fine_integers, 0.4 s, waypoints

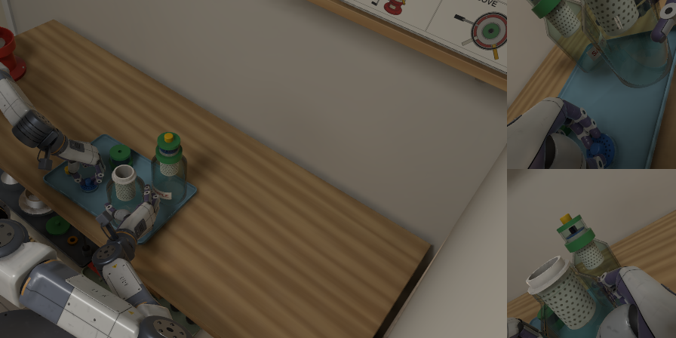R 409 -135 91, 29 90 -32, 96 -28 9, 90, tips 15 -3 124, 21 104 125, 4 99 126, -13 96 121, -28 97 106. L 403 31 30, 0 1 -100, -87 50 0, 17, tips 16 -32 124, 23 -67 126, 7 -60 125, -10 -40 67, -21 -39 60. Base. Camera -77 -850 1111, 56 40 -72, 66 -74 11
40875,-13467,9127,-16695,-13344,-12784,8952,1524,-317,12426,2079,10395,12476,384,9875,12557,-1253,9575,12141,-2783,9671,10624,40282,3132,2993,-15672,27161,52,1664,1556,-3173,12432,2340,-6711,12564,657,-5962,12519,-979,-4023,6651,-2088,-3875,5993,0,0,0

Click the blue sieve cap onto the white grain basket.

40884,-13469,9131,-16697,-13353,-12784,7466,1525,1646,12573,2099,9758,12690,389,9088,12605,-1244,9348,12156,-2810,9760,10637,40289,3130,2990,-15672,27160,52,0,1620,-3983,12277,2340,-6216,12465,571,-5490,12403,-978,-4023,6351,-2088,-3875,5793,0,-3,0
